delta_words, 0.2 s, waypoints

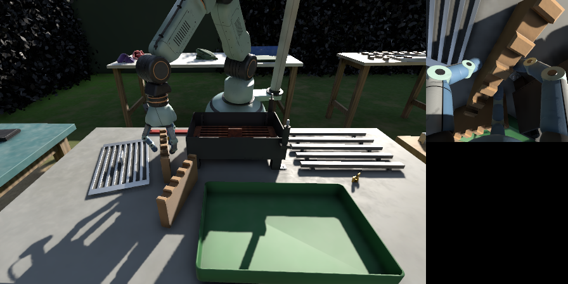R -166 376 624, 1 100 -1, 98 0 22, 52, tips 0 -34 146, 28 19 146, -28 19 146. Base. Camera 451, -1 50 87, 100 2 0

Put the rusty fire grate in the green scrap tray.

R right 0 close 2t500501500i500498501m500498501
